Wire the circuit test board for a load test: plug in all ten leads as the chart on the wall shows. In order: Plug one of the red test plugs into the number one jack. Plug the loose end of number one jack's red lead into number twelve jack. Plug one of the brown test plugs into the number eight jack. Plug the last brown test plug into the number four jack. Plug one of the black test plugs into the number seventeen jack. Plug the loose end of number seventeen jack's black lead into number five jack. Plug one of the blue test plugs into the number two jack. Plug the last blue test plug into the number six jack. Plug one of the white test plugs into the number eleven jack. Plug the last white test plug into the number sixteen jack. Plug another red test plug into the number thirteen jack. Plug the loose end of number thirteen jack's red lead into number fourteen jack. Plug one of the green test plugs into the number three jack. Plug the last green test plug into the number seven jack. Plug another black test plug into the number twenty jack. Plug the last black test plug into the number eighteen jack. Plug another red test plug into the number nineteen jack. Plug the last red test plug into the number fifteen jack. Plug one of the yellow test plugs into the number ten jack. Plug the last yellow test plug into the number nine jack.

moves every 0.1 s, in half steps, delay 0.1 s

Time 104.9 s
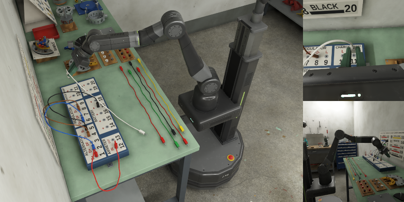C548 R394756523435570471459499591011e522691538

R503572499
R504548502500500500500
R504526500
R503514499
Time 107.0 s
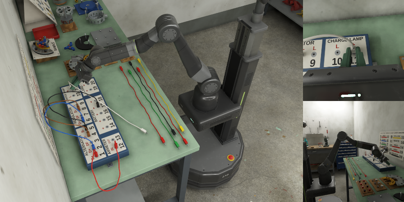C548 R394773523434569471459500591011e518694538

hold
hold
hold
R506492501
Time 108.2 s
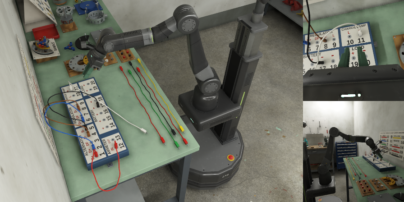C548 R419752522449582475471510595019e540683538

R575492433497524448500
R574496430497524448500
R572496429497522448500
R572496429495522447500
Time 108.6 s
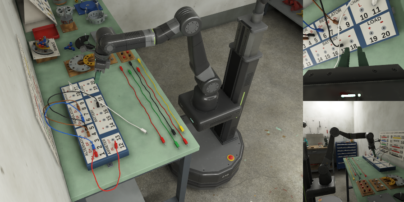C548 R435750507480596480494519598019e538685533

R572496429495524447500
R572496429495524447500
R572496429495522447500
R571498431495522447500
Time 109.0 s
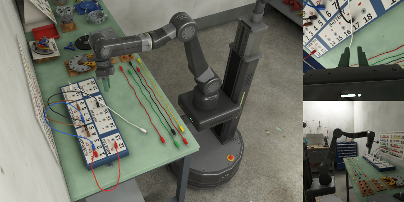C548 R450749492513597478519520596019e532688527

R571502431495522447500
R568510432495524447500
R561532438495524447500
R553558447496522450500
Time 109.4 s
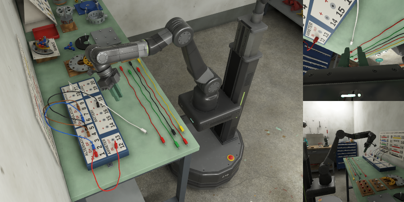C548 R465751478544584470542510590019e527691523

R539582463497516463500
R525594479497510477500
R513582491499506488500
R506562496
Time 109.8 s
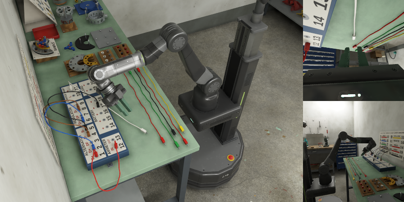C548 R472769471560571463553500585019e521696519

R503532499
hold
R502500501
hold
R505500498
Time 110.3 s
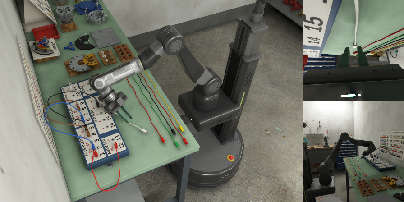C548 R473775470560571463553500585019e520697519

R528502486500504500500
R555506472500508500500
R569514464499512502500
R568524461500514500500
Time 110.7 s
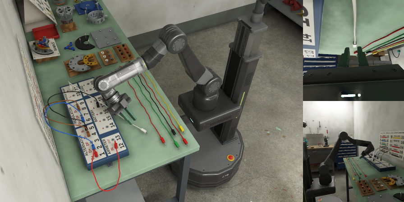C548 R481777466558571460556500583019e527693519

R547532475500510500500
R520534489
R505524498
R502512501
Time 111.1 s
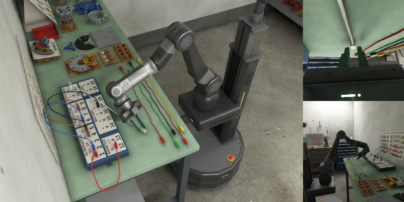C548 R489784461556571457561500579019e529692517

hold
hold
R502498501500500500481
hold
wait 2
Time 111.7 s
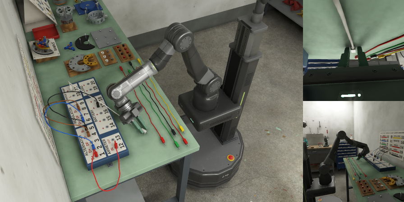C548 R489785461556571457561500579019e529692517

hold
hold
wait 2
R502464501
R500426500499500502500
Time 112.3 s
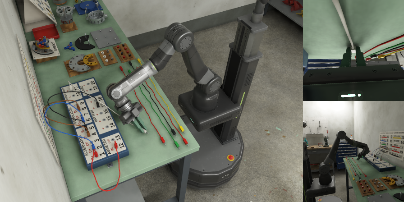C548 R489784461556571457561500579011e530691518

R502400501499494511500
R500390500502488521500
R492386498505484533500
R481386498507478543500
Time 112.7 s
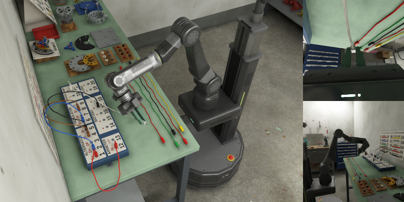C548 R488762461550577461556506583011e541685523

R461392500506474549500
R438400500505474553500
R420414503506472555500
R407426506507472556500
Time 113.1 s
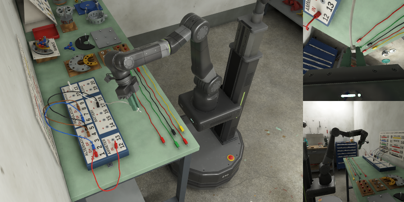C548 R478739461523593472534519592011e545684522

R402432503507472556500
R402434503507472558500
R403436506507470558500
R404438507507470558500
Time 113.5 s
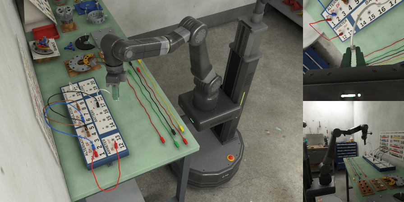C548 R456723461488597478504522597011e542686519

R404438509507472558500
R404438509506472560500
R404440509507472558500
R408448513506474555500
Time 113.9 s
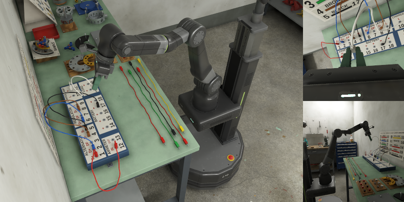C548 R435709463453585476475513596011e541687519

R420478525504478544500
R444514540502486529500
R487556547500494513500
R533586548500498504500
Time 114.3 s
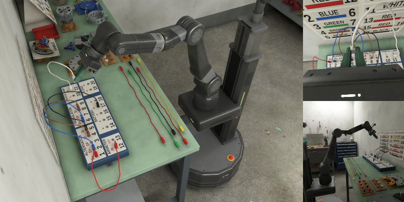C548 R420708469435570471460501592011e543684524

R554598546
R555602543
R549606538
R540610532
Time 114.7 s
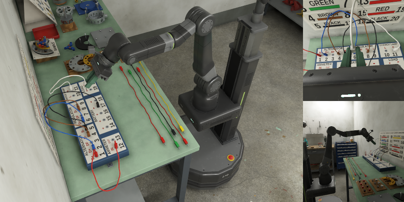C548 R431729478434569470459500591011e555680533

R529614522
R518616513
R510610507
R507596503
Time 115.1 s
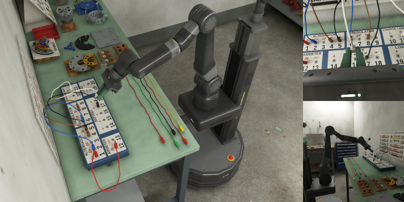C548 R436755483434569471459500591011e553680532

R505570502
R502546501
R502526501
R502514501
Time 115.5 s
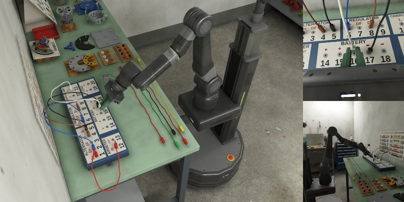C548 R437769483434569471459500591011e549682529

R500506500
R500506500
hold
R502502501
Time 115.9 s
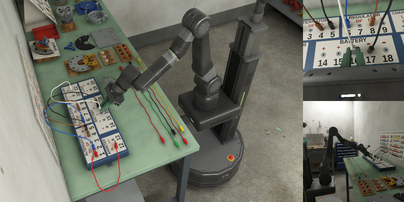C548 R437771483434569471459500591011e548682529

hold
hold
R500508500501500498500
R500516500
R498520499
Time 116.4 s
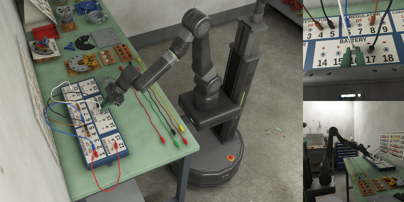C548 R437771483434570471459500591011e548682528

R498524499501500498500
R496524498
R496530498502500496500
hold
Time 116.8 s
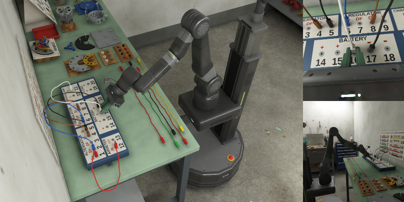C548 R437773483434569471459500591011e546683527

hold
R500510500501500498500
R502500501500500500510
R502498501500500500508
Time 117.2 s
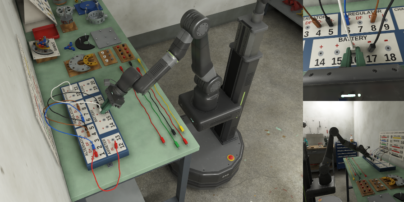C548 R437774483434569471459500591011e547683528

hold
hold
hold
hold
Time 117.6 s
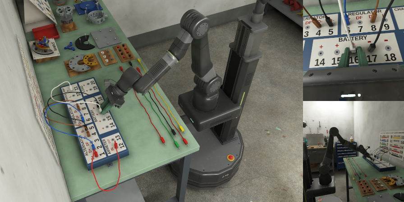C548 R437774483434569471459500591019e547683528

R505494502
R522472510
R542446519501502498500
R563430522497506492500
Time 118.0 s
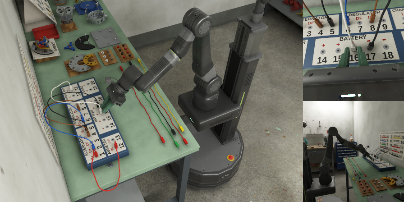C548 R441768485434570471460500592019e553680532

R570424519494512484500
R568438511488520473500
R562456500484528462500
R556470488485530456500
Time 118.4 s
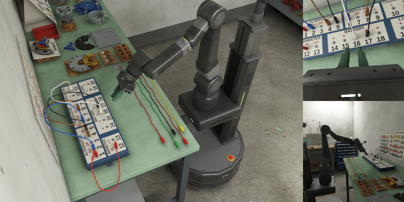C548 R456755487444579474475514596019e567678540

R554476483485530456500
R554484478484532458500
R555490475484532458500
R553496471483532455500
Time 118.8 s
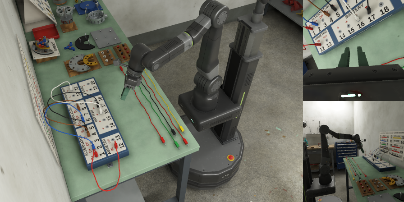C548 R468751483466590474505529596019e568677540

R551500470483532455500
R551502470484530458500
R550504472484530458500
R548510471482532457500
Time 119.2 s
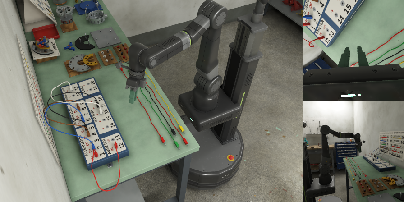C548 R479751476489594468537534586019e565678538

R546514472482532457500
R547516475484530458500
R545518474484530458500
R544520476484530458500
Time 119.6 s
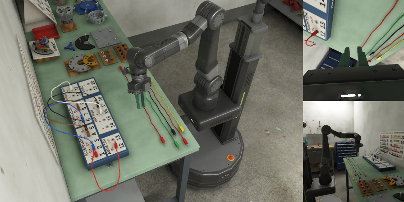C548 R489755470510589456567526570019e563678537

R541524477484530458500
R541528477483532459500
R541534477483530459500
R546546472485524465500
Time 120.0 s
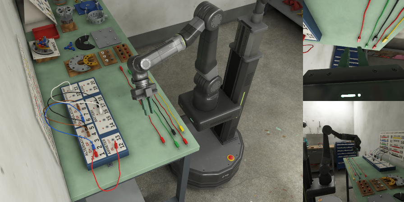C548 R498761464525577442587509549019e561678536

R545560470490520474500
R533560476493512486500
R518552484
R507530494
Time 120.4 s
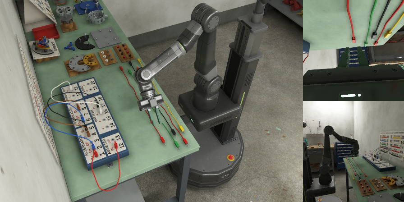C548 R505774459528570435592500540019e557679533

hold
hold
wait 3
R500500500
hold
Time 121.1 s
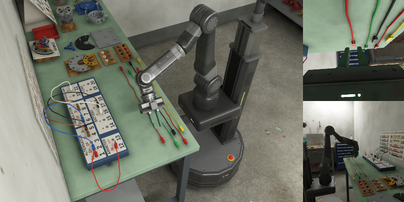C548 R505775459528571435591500540019e557680533

hold
hold
R509504480
R518512460500498500500
R523524454
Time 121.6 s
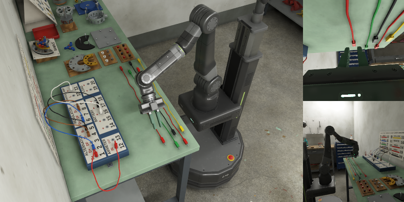C548 R507776456529571435591500541019e556680531

R522530457500498500500
R515530472
R506526487
R503518497
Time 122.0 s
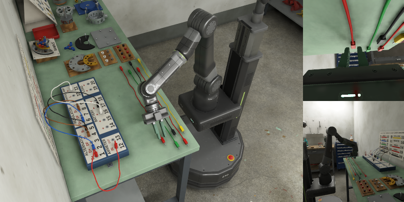C548 R510783448530571436591500542019e553681526

R502508501
R501502503
hold
hold
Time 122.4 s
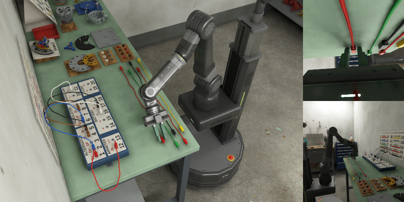C548 R510785447530571436591500542019e552682525

R502498501500500500481
hold
hold
R499500502
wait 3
